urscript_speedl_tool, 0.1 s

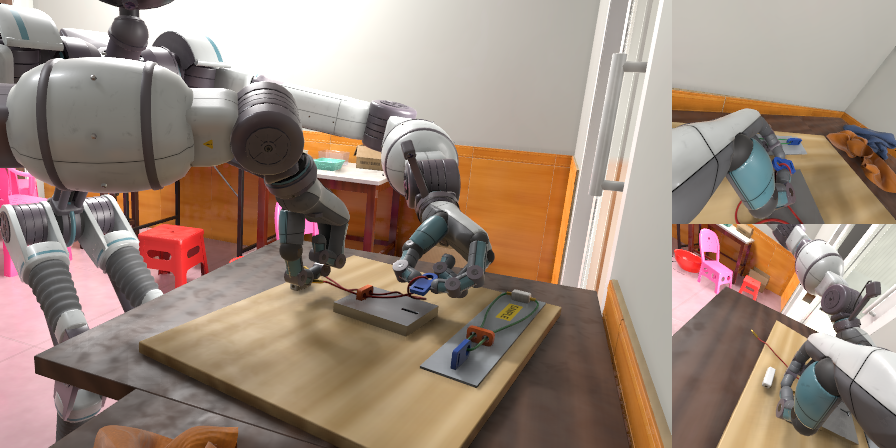R -18 265 723, 1 100 0, 64 0 77, 0, tips 24 48 133, 28 65 135, 9 55 79. L 131 243 663, -53 56 -64, -77 -1 64, 7, tips 24 -37 134, 27 -74 136, 9 -56 79. Base. Camera 1078, 1 24 97, 100 -6 0

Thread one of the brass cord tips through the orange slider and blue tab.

speedl(in_tool([0.104, -0.046, 0.002, -0.03, 0.00, -0.04]), a=5) # right
rq_move(254) # right
set_thumb([0.000, 0.000, 0.000]) # right
set_index([0.000, 0.000, 0.000]) # right
set_middle([0.000, 0.000, 0.000]) # right
speedl(in_tool([0.000, 0.000, 0.000, 0.00, 0.00, 0.00]), a=5) # left
rq_move(255) # left
set_thumb([0.000, 0.000, 0.000]) # left
set_index([0.000, 0.000, 0.000]) # left
set_middle([0.000, 0.000, 0.000]) # left
set_base([0.000, 0.000, 0.00])
